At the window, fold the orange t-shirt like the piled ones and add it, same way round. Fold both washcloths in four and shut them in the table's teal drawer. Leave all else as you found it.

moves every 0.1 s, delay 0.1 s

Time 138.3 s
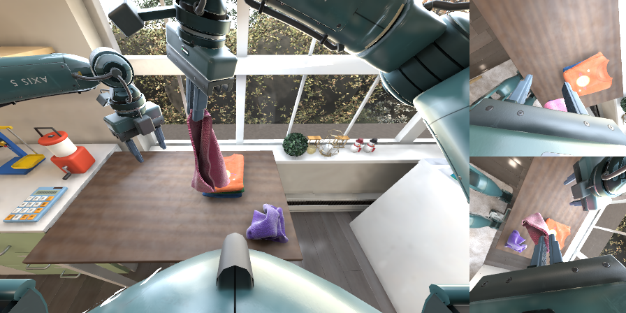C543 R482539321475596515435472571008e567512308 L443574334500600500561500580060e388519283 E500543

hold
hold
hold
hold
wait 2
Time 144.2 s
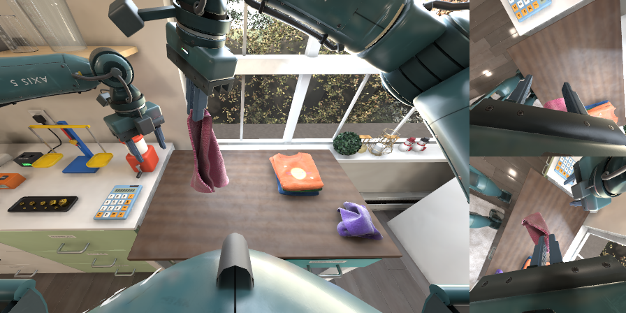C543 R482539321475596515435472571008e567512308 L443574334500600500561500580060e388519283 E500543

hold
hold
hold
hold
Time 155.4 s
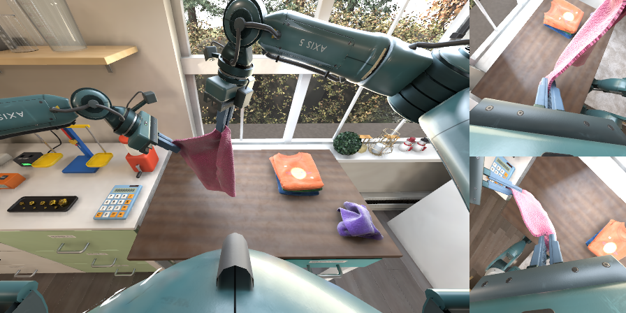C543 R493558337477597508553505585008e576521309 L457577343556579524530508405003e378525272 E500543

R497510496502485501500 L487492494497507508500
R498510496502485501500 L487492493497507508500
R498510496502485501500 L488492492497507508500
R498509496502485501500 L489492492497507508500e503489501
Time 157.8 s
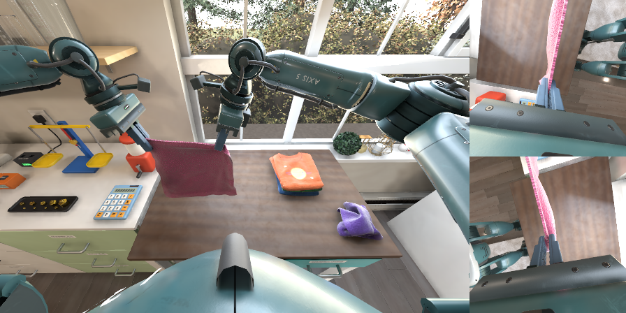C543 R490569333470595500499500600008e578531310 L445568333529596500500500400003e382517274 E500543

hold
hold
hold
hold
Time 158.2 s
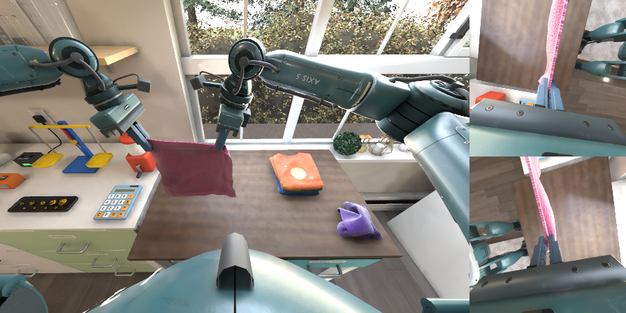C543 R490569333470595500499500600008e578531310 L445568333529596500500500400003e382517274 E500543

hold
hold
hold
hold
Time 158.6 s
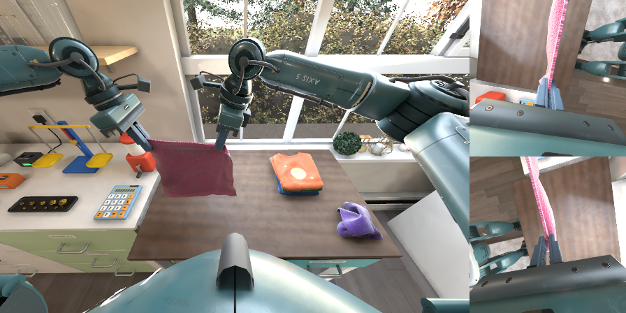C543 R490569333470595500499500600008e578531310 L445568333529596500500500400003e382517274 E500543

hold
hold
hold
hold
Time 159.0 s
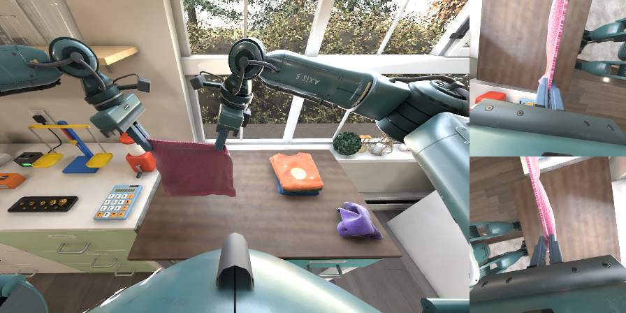C543 R490569333470595500499500600008e578531310 L445568333529596500500500400003e382517274 E500543

hold
hold
hold
hold
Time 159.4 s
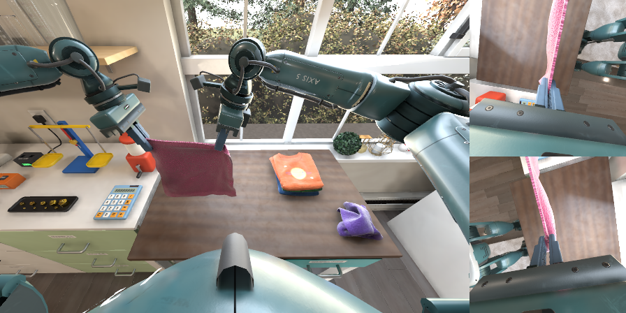C543 R490569333470595500499500600008e578531310 L445568333529596500500500400003e382517274 E500543

hold
R501508518501501499500 L499508518502499500500
R501517534503501499500 L499517534503499500500
R502522538503502499500 L499522537503499499500
R502521533503502499500 L499521532504499499500
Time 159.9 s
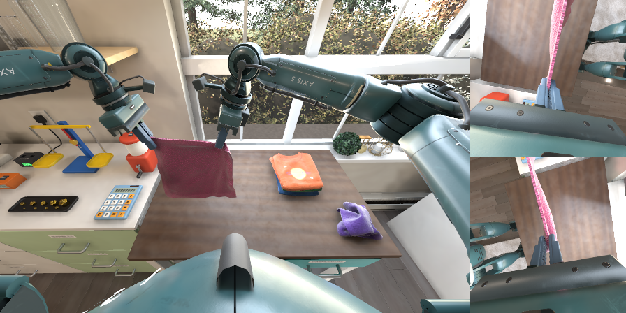C543 R490572340470595502500498600008e576533311 L445571340529596502501502400003e384517278 E500543

R501519524504502499500 L499519525505498500500e508504512
R501519519504502499500 L499519519504498500500
R502520514503502499500 L499520513503499500500
R502520508503502499500 L499520508503499500500
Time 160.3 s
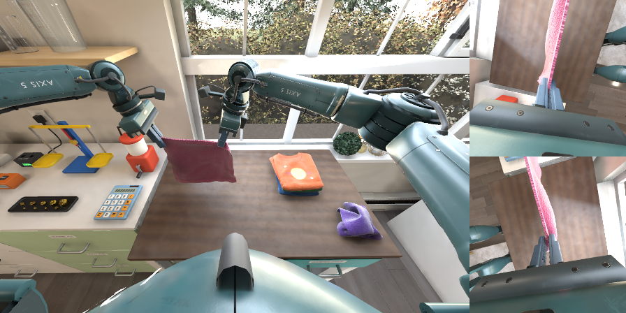C543 R490582352470595507502493600008e573538312 L445581351530595507503507400003e388521285 E500543

R501519500503501500500 L499519500504499500500
R502519493503501500500 L499519492504499500500
R502519485503502499500 L499518485503499500500
R501519479503502499500 L499518479502499500500
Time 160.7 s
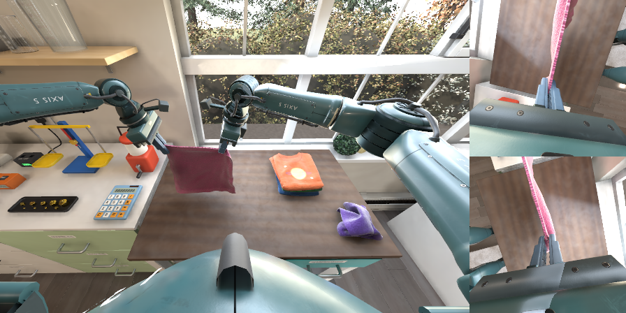C543 R490590350470595512503488599008e576541311 L445589350529595512504512401003e386524282 E500543

R501519477 L500518476502499499500
R502518476501501499500 L500519475502499499500
R502520475 L499520475e490504486
R501521475e506506498 L499520475
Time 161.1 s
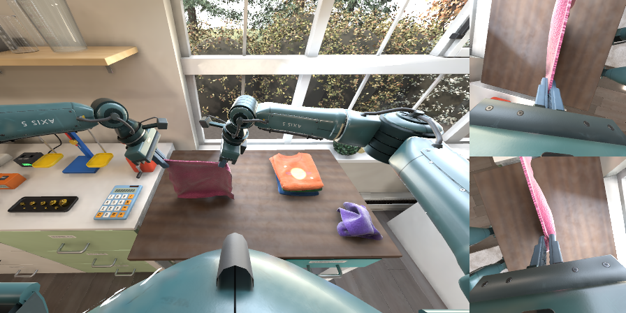C543 R490598340470594515504486599008e580545310 L445597340529594515505514401003e381526276 E500543

R502521475e506504498 L500520474
R502521474e504508498 L500520472e489513485
R501522472e502510498 L500521471e489518484
R501522472e502511498 L499521472
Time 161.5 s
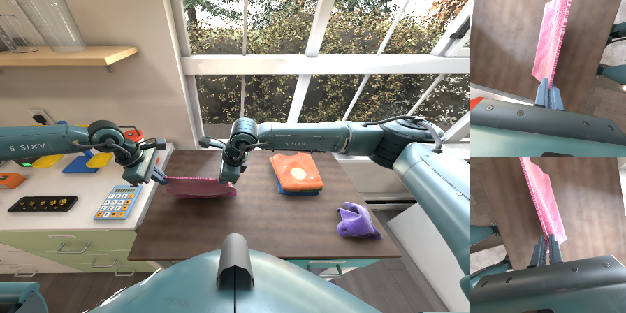C543 R490607329470594515504486599008e581548309 L445605329529595515505514401003e377531271 E500543

R502521473 L500520473
R502520474 L500519474e492516485
R501519476 L500519475
R501519477499501499500 L500518476
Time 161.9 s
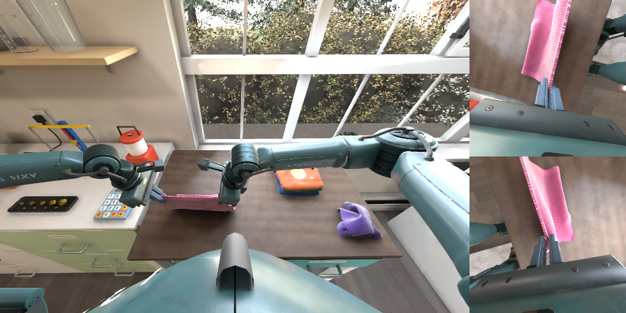C543 R490615318470594515503485599008e582553308 L445614318529595515505514401003e373536265 E500543

R501518477 L500517476499500499500
R502518478498500499500 L500517477498500499500
R502518479 L500517478498501500500
R501517480498500500500 L500516479498501500500
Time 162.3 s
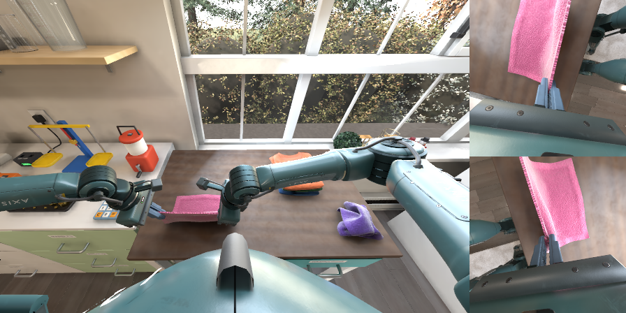C543 R490622308470595513503487599008e581558307 L445621308529595513504513401003e372539261 E500543

R501516480497500500500 L500515480498500500500
R501515482497500499500 L500514481498500500500
R501510488 L499509488
hold
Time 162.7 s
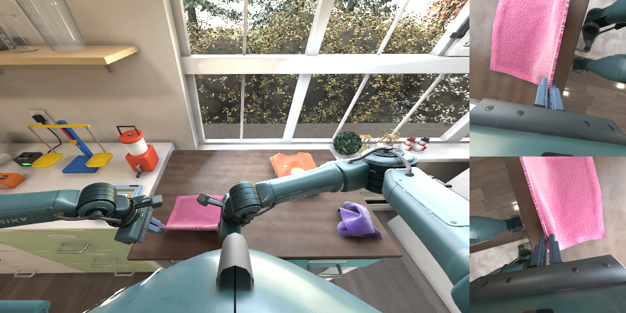C543 R490629300470595510502491600008e581563306 L445628300529595510503510401003e372541260 E500543

hold
L500500499
R501500501 L500500500499500499500
R501496507498500500500 L500496506497501499500
R501493514495499500500 L500493514496502500500
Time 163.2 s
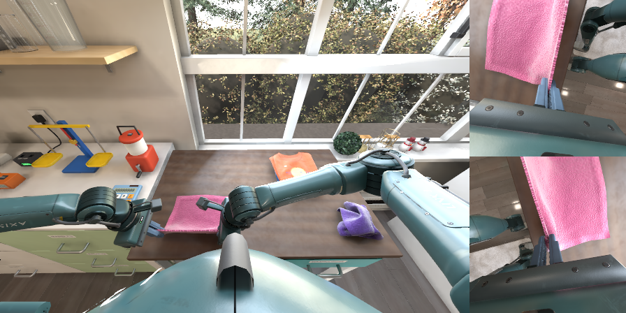C543 R490629300470595509502491600008e581562306 L445628300529595509503509400003e372541260 E500543

R502493518494499499500 L500493518494502500500
R501494519494499499500e500489503 L499494518494501500500
R501496519493498500500e499491502 L499496519494502500500e508500517
R501498521493498500500 L499498520493502500500
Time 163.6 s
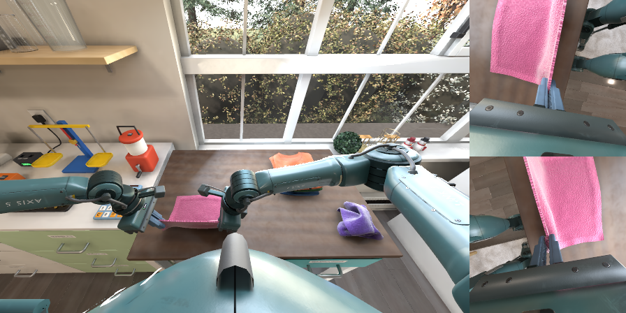C543 R490626308470595500500500600008e581559307 L444625308529596501500501400003e375540268 E500543

R501501523492498499500 L500501521492502500500
R501503524492498499500 L500503523491502500500
R501506525491498499500 L499506524491503500500
R501508526491497500500 L499508525491503500500
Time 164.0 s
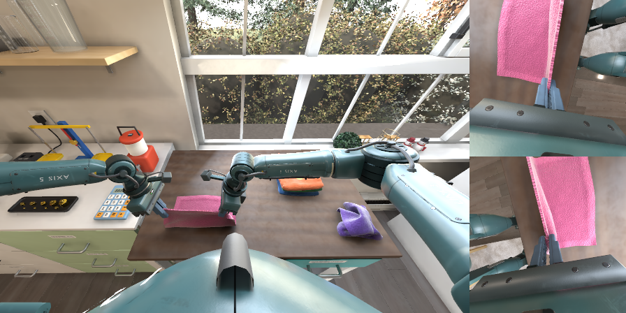C543 R490627317470595488496511599008e578560307 L444626317529595488497488401003e381541278 E500543

R501510524491497500500 L499510524492502500500
R501511522492498499500 L499511522492502500500
R501511520493499499500 L499511519493502500500
R501511518494499500500 L500511517494501500500
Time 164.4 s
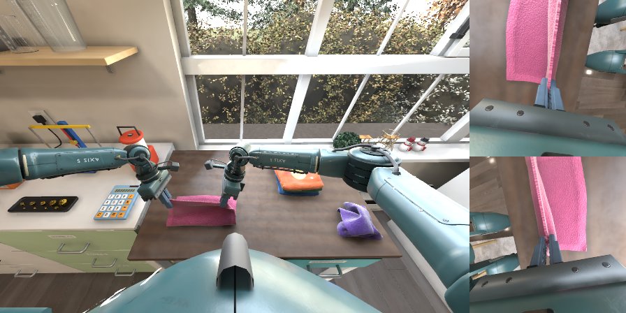C543 R490631327471592475492524597008e571563308 L444630327528593475493476403003e389545288 E500543

R501512517495499500500 L500512516495501500500
R501514516496499499500 L499514515496502500500
R501515515496499499500 L499515514496502500500
R500516513496499499500 L499515513496501500500
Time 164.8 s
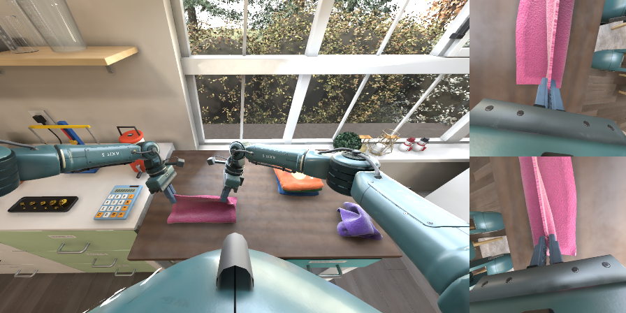C543 R490637334472590467490531594008e563567307 L444636333528590467490469405003e397551295 E500543

R501517512497499499500 L499516511497501500500
R501516510498499499500 L499516509498501500500
R501510506 L500510506
R501504502
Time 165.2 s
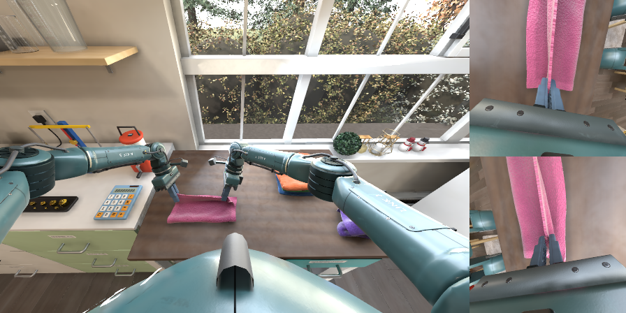C543 R490643338473589463489535593008e554569306 L444642338528589463489465407003e404556298 E500543

R501501500500500500500
hold
hold
R501501497 L499501499
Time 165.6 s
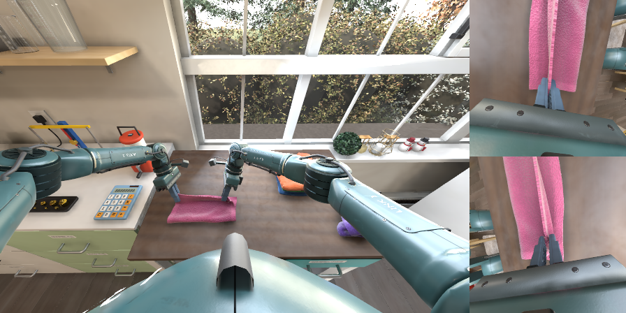C543 R490644338472589463489535593008e553570306 L444643338528589463489465407003e404556298 E500543

R501502494 L499502498
R501502494
R500501496500500499503 L499501500499500500510
L500500501500500500506
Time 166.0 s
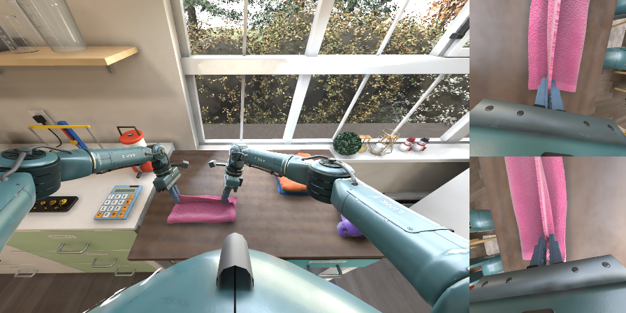C543 R490644336472589463489535593008e555570306 L444643338528589463489465407003e404556298 E500543

R501500501500500500511 L500499501500500500513
R500498503 L500498503
R500497504500500500513 L501498504500500500520
R499497504 L501498505
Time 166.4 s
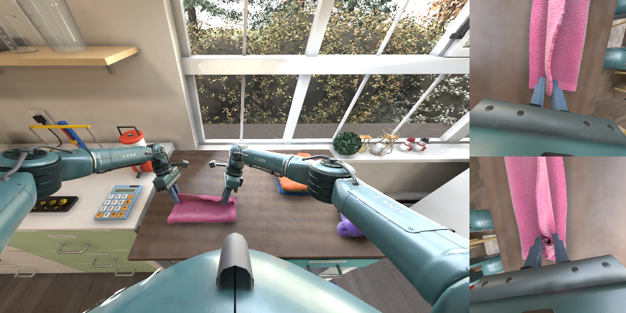C543 R491644337473589463489535593021e556570306 L444643338528589463489465407017e404556299 E500543

R500498505501500500500 L500498506
R501499508505501498500 L500499508504499502500
R502499511509503496500 L501500511508498504500e497490500
R504499513511503496500 L500499513510497504500e496489501
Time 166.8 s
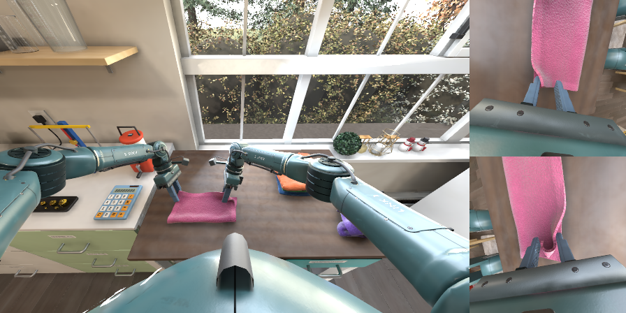C543 R491643339474590466490533594032e555569306 L444642341527590465490467406029e405556299 E500543

R506500515512503496500 L500499513510497504500
R506500513512503496500 L500500512510498504500
R506498509511503496504 L500499509509498504504
R507494504507502497500 L498494504506498503500
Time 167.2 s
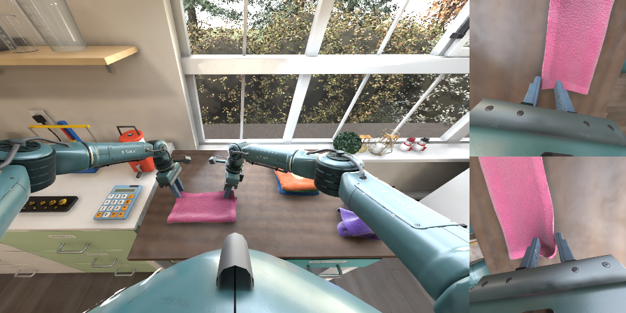C543 R493643346479597485496514599032e561565308 L444642347521596481496482402029e403551299 E500543

R508490502503501499505 L497490501502499501506
R507485500 L495485500
R508481499500500500504 L494482499500500500504
R508479498 L494480498
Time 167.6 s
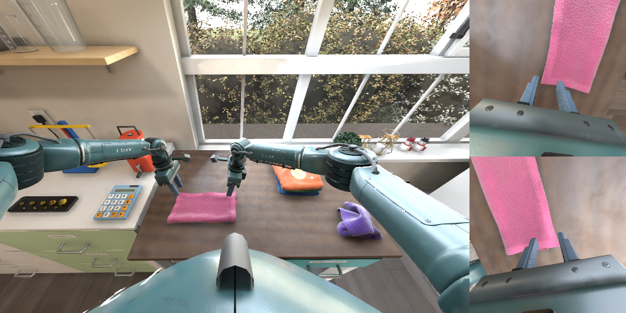C543 R496639346480598490498509600040e565562309 L443638348520597485498485401036e401548298 E500543

R509481498500499500500 L493480498
R511483497501495499500 L493482498501500501500
R512485496503490497500 L493484497503500502500
R514486493504488496500 L493485495504500503500
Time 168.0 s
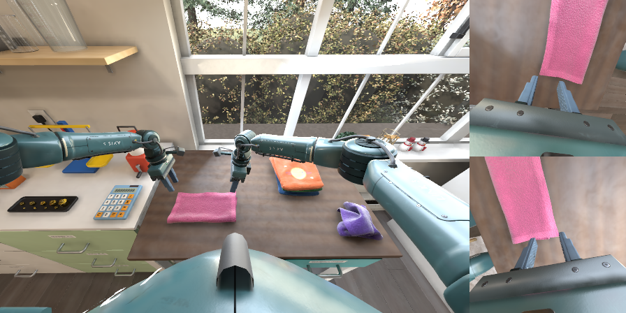C543 R500630345481598491495508600044e571557310 L440629347519597486498486401040e396543295 E500543

R515486490504488496500 L493486493504500503500
R516487488504488497500 L494486490503499502500
R517488486504488497500 L494486489503499502500
R518488483504488497500 L493487488504499503500
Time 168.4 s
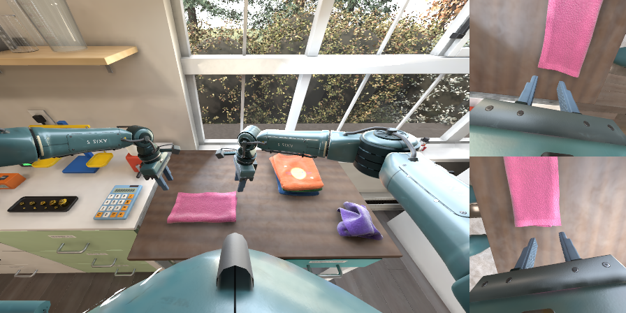C543 R507624341488599495475502597044e580551309 L437622343515599493499493400040e390537289 E500543

R519488481504488496500 L493487487504500503500e487487485
R520489480504488496500 L493487485504500502500
R519490481503489497500 L494488486503499502500
R512494488502493498500 L496493491
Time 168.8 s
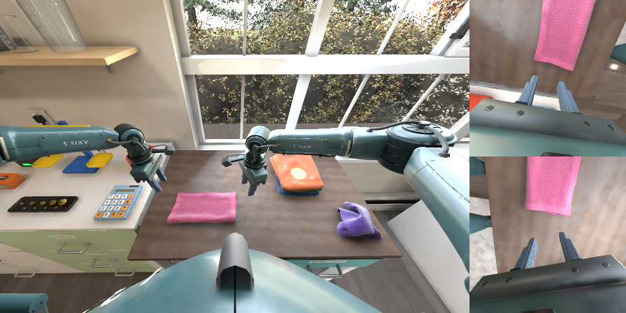C543 R516619333494600500458498591044e589546306 L434616337511599499500499400040e384533282 E500543

L499498497
R500500500 L500501500500500500500
R500500500
hold
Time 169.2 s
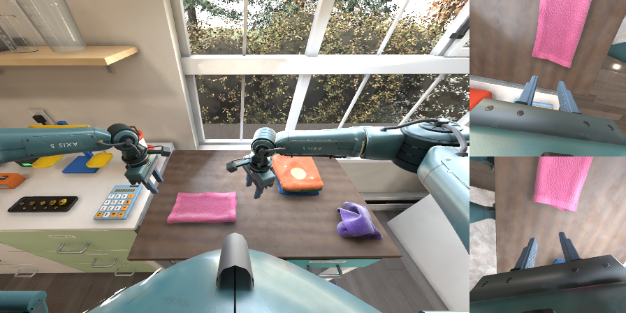C543 R518618331495600501454497589044e590545306 L433615336510599500501500400040e384532281 E500543

hold
L500500500
R506500500500501500500 L505501503500497501505
R516499499500503500500 L515503508500491502500
R526498499499504500500e519494491 L522504512499486502504
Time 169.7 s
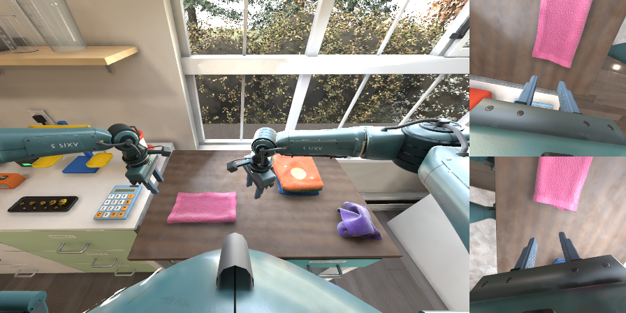C543 R520618331495600501455497589044e593545305 L435616337509600500504500400045e386532284 E500543

R531498498499505499500 L524505513499484502500
R534497498500506499500 L523506512499484502504
R537497497500506499500 L522506511500484502500
R539497497500507499503 L523506511500484502504
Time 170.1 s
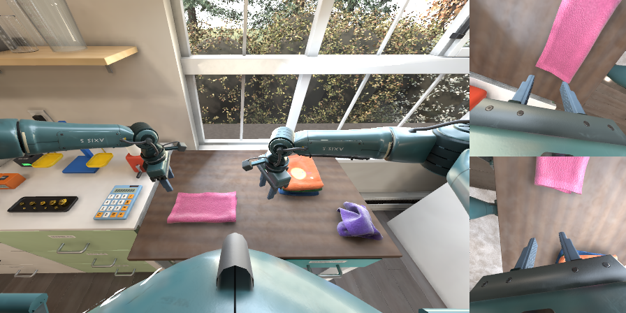C543 R531617330496600500462498592044e601543300 L444618341507600500524499403053e392533291 E500543

R541497497500507499500 L523507511500485502500e523500518
R542497498500507499500 L521508511499485501505
R543497497499507499500 L520508511499484501500
R543497497499507499500 L521509509500484502504
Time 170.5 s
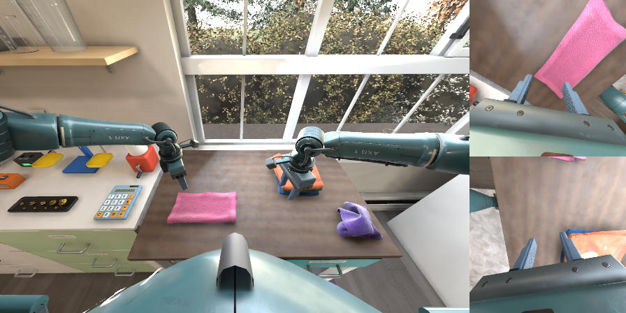C543 R552615329497600501473499596047e617542288 L454621347504600500549498413062e404534301 E500543

R543496497500507499500 L521509509500485502500
R544496497500508499500 L520509509500485502504
R543497497500507499500 L520509508500484502500
R542497498500507499500e516496474 L520510508500484502503
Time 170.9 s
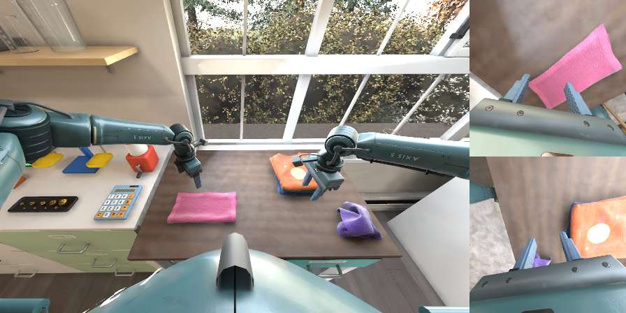C543 R568614328498600501482499598047e624541278 L462625350501600500566499425070e412536305 E500543

R540497498500507499500e513495476 L521511508500484501500
R537497498500506499503 L522511508500483500503
R535498497499506499500 L523513508500483500500
R532498498499506499500 L524514508500483500503
